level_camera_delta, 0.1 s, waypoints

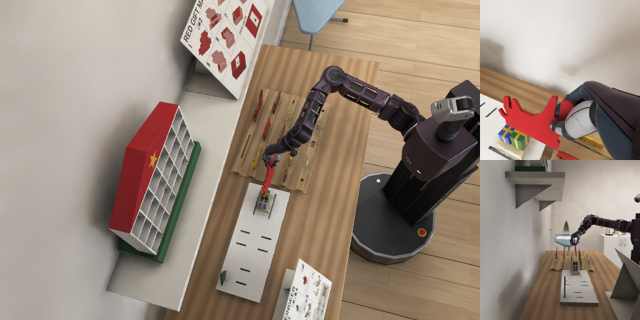R -1 1569 702, -15 87 -48, -96 0 30, 2, tips 12 33 104, 17 48 105, 4 46 105, -10 58 103, -23 59 92. Base. Camera 1794, -7 90 42, 100 8 0

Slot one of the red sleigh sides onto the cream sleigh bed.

R512507472500502500498t499509497i500497499m500494498r500500500l500501500 B500500500
